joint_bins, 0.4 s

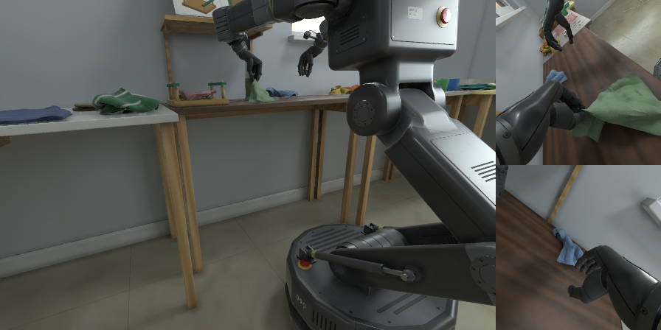R joints 129 39 -126 108 -123 52 -96, 600 -171 902, 18 1 -98, 98 0 18, 37, tips 15 21 124, 21 73 125, 4 73 125, -13 74 122, -27 75 110. L joints 97 20 -79 46 114 -79 -64, 640 95 877, 0 0 -100, -2 100 0, 0, tips 15 -40 124, 21 -55 126, 4 -53 126, -13 -47 122, -27 -49 110. Torso joints 183. Base. Camera -452 625 848, 87 -38 -32, -41 -91 -3

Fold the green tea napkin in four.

129 128 128 128 129 128 128 99 128 128 128 128 128 128 128 128 128 128 128 128 128 128 128 129 132 120 118 137 126 113 0 128 128 128 128 128 128 128 128 128 128 128 128 128 128 128 127 128 128 128
